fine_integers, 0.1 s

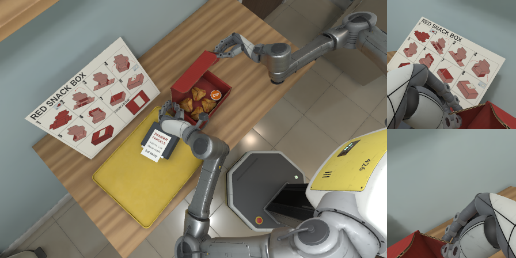R 665 -78 190, 50 67 -54, 81 -59 1, 0, tips 17 41 134, 24 55 134, 7 55 135, -11 55 132. L 634 200 190, 63 -55 -55, -66 -75 0, 0, tips 17 -42 133, 26 -56 135, 7 -56 135, -11 -47 60. Base. Camera 375 346 939, 18 -18 -97, -71 -71 0
66536,-7754,18983,-21739,-11111,-11877,0,1700,4103,13384,2404,5530,13416,653,5535,13492,-1096,5466,13166,63378,19966,19024,23432,-8824,12715,0,1718,-4193,13349,2621,-5648,13491,718,-5622,13485,-1081,-4708,6024,0,0,0

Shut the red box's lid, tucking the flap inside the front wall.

65787,-6665,19051,-22661,-9833,-12313,0,1873,6113,12582,2244,4729,13031,641,4831,13216,-1092,5084,12984,63098,18998,18929,24256,-7468,13211,0,1016,-6084,12562,2496,-5170,13296,629,-4682,13016,-1079,-4714,6023,-6,3,2
